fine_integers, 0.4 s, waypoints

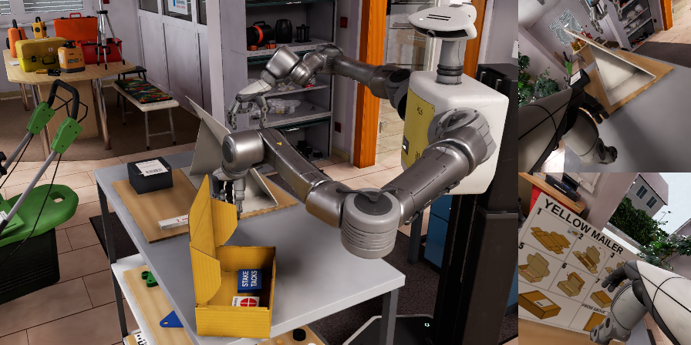R 576 -235 207, 7 1 -100, 99 14 7, 74, tips 11 6 134, 26 97 136, 7 96 135, -11 43 71. L 623 157 106, 0 -1 -100, -43 90 -1, 53, tips 13 -17 134, 26 -86 135, 7 -86 135, -11 -44 72. Base. Camera 572 1304 692, -2 -92 -39, -100 3 -2
57563,-23535,20694,20272,23374,759,7437,1126,589,13395,2558,9654,13565,677,9637,13516,-1080,4308,7088,62263,15712,10552,6852,-30646,221,5290,1301,-1659,13390,2552,-8587,13525,652,-8551,13505,-1072,-4365,7160,0,0,0

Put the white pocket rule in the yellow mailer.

57549,-23536,20704,20268,23381,785,7385,1170,561,13397,2556,9672,13564,673,9620,13518,-1081,4358,7064,74484,7195,8808,6996,-30717,281,5288,1283,-1643,13387,2549,-8612,13571,646,-8534,13505,-1145,-4320,7142,-16,12,-2
